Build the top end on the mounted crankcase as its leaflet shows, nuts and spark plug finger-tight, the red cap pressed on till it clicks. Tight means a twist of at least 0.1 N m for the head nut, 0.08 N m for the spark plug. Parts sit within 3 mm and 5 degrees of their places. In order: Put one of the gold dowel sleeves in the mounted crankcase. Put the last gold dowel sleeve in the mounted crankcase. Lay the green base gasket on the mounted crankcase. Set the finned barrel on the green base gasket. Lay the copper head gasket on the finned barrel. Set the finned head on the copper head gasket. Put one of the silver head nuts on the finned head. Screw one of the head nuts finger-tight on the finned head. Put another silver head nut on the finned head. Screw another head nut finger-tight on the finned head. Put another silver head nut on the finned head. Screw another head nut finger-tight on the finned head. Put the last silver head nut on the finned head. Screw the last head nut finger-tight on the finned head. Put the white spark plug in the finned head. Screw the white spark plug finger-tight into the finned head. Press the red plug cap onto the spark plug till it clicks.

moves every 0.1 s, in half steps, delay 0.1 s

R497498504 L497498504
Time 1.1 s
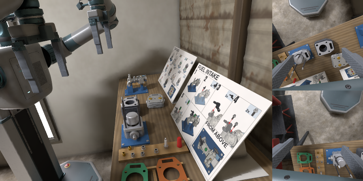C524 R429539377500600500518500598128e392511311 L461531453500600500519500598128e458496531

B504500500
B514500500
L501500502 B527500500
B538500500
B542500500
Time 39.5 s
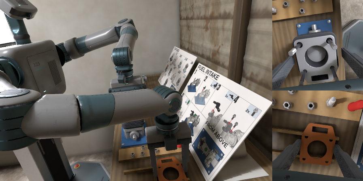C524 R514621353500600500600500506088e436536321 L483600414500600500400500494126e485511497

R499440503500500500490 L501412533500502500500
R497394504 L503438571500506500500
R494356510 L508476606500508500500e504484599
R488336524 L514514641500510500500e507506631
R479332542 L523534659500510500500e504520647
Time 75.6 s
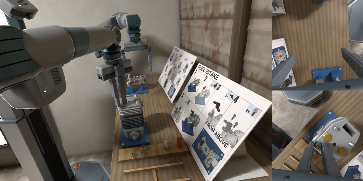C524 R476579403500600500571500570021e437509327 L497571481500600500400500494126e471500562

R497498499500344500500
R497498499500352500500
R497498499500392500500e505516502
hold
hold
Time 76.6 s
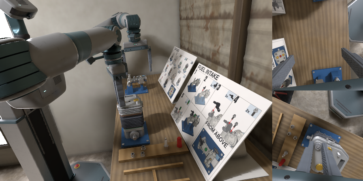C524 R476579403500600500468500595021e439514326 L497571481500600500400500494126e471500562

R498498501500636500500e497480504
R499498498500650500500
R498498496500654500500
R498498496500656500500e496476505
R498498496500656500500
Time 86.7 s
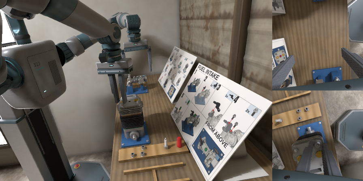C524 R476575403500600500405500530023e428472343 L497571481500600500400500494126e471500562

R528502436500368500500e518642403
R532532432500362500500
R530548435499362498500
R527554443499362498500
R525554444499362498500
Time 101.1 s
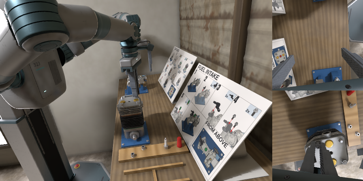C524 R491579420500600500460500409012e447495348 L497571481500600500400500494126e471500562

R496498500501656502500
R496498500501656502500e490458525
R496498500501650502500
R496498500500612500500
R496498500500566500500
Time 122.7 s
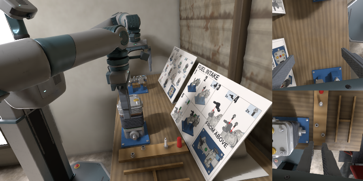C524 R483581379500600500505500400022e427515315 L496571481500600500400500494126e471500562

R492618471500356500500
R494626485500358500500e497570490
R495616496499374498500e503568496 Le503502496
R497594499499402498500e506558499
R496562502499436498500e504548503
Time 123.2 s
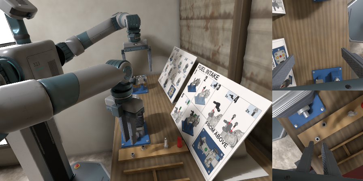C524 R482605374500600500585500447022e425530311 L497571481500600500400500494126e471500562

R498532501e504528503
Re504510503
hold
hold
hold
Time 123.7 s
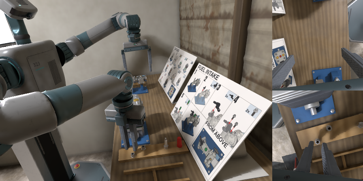C524 R482611374500600500594500465022e425535311 L496571481500600500400500494126e471500562

R496518502500496500500
R496536502500494500500
R496548502
R498544501
R499528503
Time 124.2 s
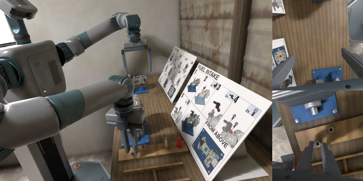C524 R482617374500600500595500468022e425538311 L497571481500600500400500494126e471500562

R498514501
hold
hold
R498498501
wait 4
R499496503
hold
hold
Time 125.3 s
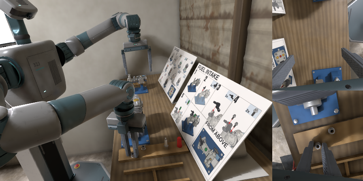C524 R482619374500600500595500468022e425540311 L496571481500600500400500494126e471500562

R498498501
hold
hold
R497500499500500500478
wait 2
R498494501500498500500
R498474501500486500500
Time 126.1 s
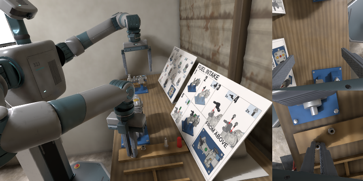C524 R482620374500600500595500468012e425540311 L496571481500600500400500494126e471500562

R500448504500468500500
R502414512500432500500
R505390522500398500500
R509380536500372500500e528438524
R513382547498362501500
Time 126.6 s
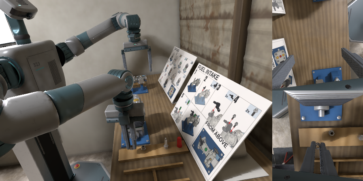C524 R483609375500600500600500498012e426534312 L496571481500600500400500494126e471500562

R516392557498358501500
R518400565498356501500
R519404567500356500500
R520404569500356500500e548454554
R521402570500356500500
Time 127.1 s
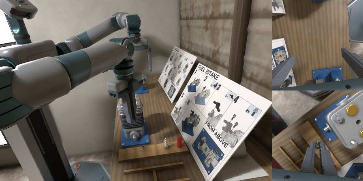C524 R486587386500600500557500582012e434524319 L497571481500600500400500494126e471500562

R521406572500358500500
R521434572500366500500
R521468568499378498500
R514504549499408498500
R507526526499438498500
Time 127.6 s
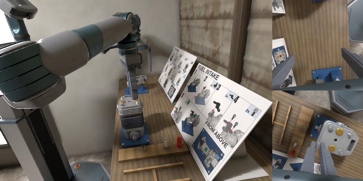C524 R491571402499600500458500591012e445517333 L497571481500600500400500494126e471500562

R500526509502468499500
hold
hold
hold
hold
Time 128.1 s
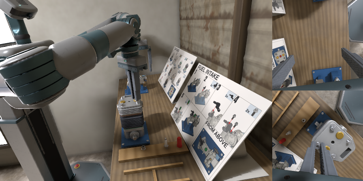C524 R492575404500600500440500580012e446520334 L497571481500600500400500494126e471500562

R497504499
R499512498
R497518499
R497518499499508498500
R497514499499546498500e501500502
R497506499500590500500e502494504
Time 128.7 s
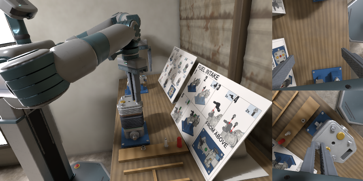C524 R492577404500600500441500581012e446521333 L497571481500600500400500494126e471500562

R497502499500626500500
R497500499500642500500
R497500499500646500500e499484503
R497500499501648502500
R497500499503648501500
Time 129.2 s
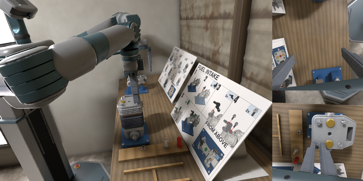C524 R492578404500600500516500599012e445519333 L496571481500600500400500494126e471499562

R497500499503648501500
R496500497500648500500e499486503
R496500497500648500500
R496500497500648500500
R496500497500648500500e497480504
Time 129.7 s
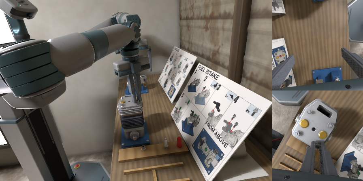C524 R492578405500600500593500537012e445516333 L497571481500600500400500494126e471500562

R496500497501650502500
R496500497501652502500
R496500497501654502500
R496498497500654500500e498478505
R496498497500656500500
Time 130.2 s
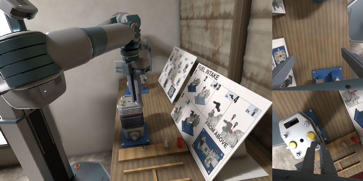C524 R492578404500600500578500437012e444512334 L497571481500600500400500494126e471500562

R495498498500656500500
R495498498501656502500e497474508
R495498498501656502500
R495498498501656502500
R496498500501656502500
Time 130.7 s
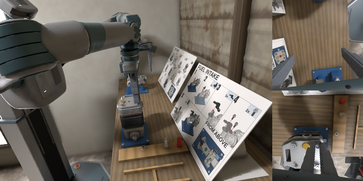C524 R492579404500600500480500402012e443507334 L497572481500600500400500494126e471500562

R496498500501654502500
R496498500501654502500e497468513
R496498500500656500500
R496498500500656500500
R496498500501634502500
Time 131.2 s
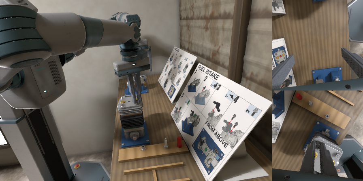C524 R492579404500600500404501472012e441501336 L497571481500600500400500494126e471500562

R496498500501588502500
hold
hold
hold
hold
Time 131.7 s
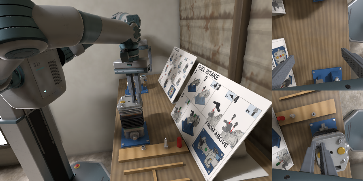C524 R492579404500600500405500531012e441497337 L497571481500600500400500494126e471500562

R496498502500452500514
R498498501500404500509
R498498501500364500500
R499498498500350500500
R497498499499346498500e509530495
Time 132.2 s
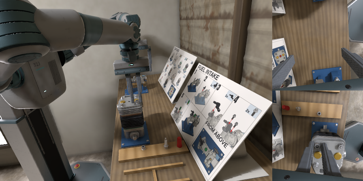C524 R492578404500600500400500492021e441500336 L496571481500600500400500494126e471500562

R497498499499344498500
R497498499499344498500
R497498499499344498500
R497498499499344498500
R498500501500344500500e509528500
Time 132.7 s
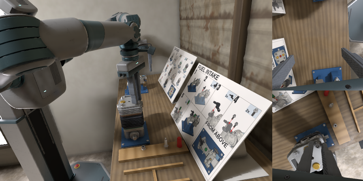C524 R492578404500600500461500408021e442506334 L496571481500600500400500494126e471500562

R497500499500344500500
R497498499499346498500
R497498499499348498500
R497498499499350498500e508522503
R498498501498350501500
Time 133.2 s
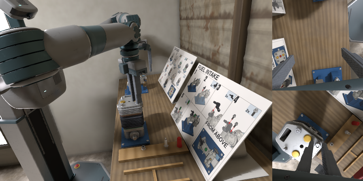C524 R492578404500600500563500422021e443511333 L497571481500600500400500494126e471500562

R499498498498352501500
R498498501500352500500
R497498499500352500500e504520500
R497498499500352500500
R497498499499352498500
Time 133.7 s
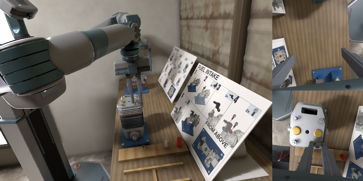C524 R492578404500600500599500515021e444515333 L497571481500600500400500494126e471500562

R497500499499352498500
R497498499499352498500
R497498499500352500500e507516505
R498498501498352501500
R497498499498372501500
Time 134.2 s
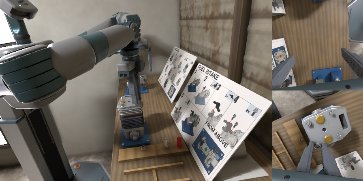C524 R492578404500600500537500593021e445519333 L497571481500600500400500494126e471500562

R497498499499416498500
hold
R498498501500486500500
hold
hold
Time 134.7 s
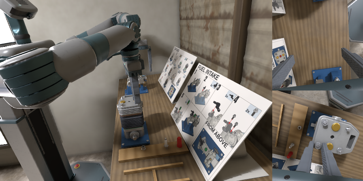C524 R492578404500600500480500598021e445521333 L497571481500600500400500494126e471499562

hold
hold
hold
R496498497
hold
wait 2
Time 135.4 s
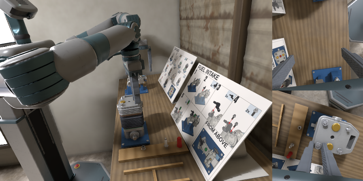C524 R492578404500600500480500598021e445521333 L497571481500600500400500494126e471499562

R497498499500546500479
R497500499500592500500e497490499
R496500497500630500500
R496500497500644500500
R496500497500648500500
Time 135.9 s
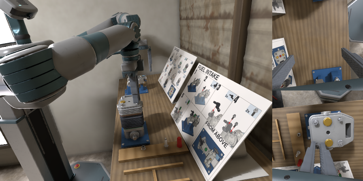C524 R492578404500600500527500596012e445519333 L496571481500600500400500494126e471500562

R496500497500650500500e498486501
R496500497500650500500
R495500496500650500500
R495500496500648500500e496480502
R495500496500648500500
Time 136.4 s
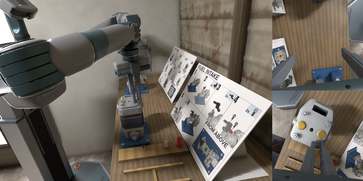C524 R492578405500600500597500525012e445516333 L497571481500600500400500494126e471500562

R495500496501648502500
R495500496501650502500
R495500496501650502500e497480504
R494500496501652502500
R494500496500654500500
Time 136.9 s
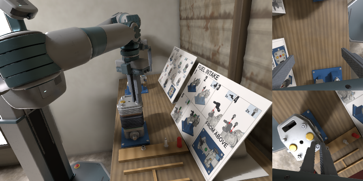C524 R492578404500600501571500429012e444512333 L497571481500600500400500494126e471500562

R494500496499656503500
R494500496501656502500e500478509
R494500496501658502500
R494500496501658502500
R495500498501656502500e498472510
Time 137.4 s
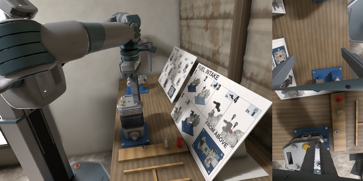C524 R492579404501600500470501405012e443507334 L497571481500600500400500494126e471500562

R493500499501656502500
R493500499501656502500
R493500499501656502500
R495500498501656502500
R495498498501634502500e498472514
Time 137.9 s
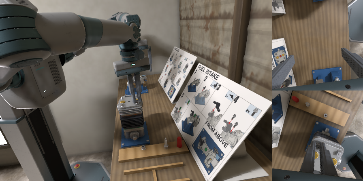C524 R492579404501600500402501482012e441501335 L497571481500600500400500494126e471499562

R496498500501590502500
hold
hold
hold
hold
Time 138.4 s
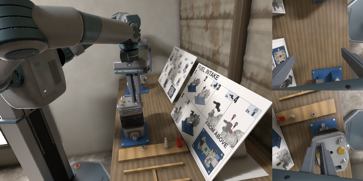C524 R492579404501600500405501532012e441497337 L497571481500600500400500494126e471500562

R496498500498452501515
R496498500498402501509
R497498499498364501500
R497500499500350500500
R499500498500346500500
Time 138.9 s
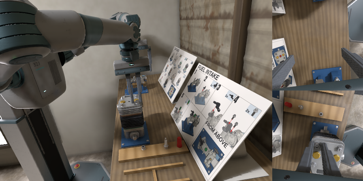C524 R492578404500600499402500482021e441500336 L496571481500600500400500494126e471500562

R497500499500344500500e506528495
R497498499500344500500
R497498499499344498500
R497498499499344498500
R498498501500344500500
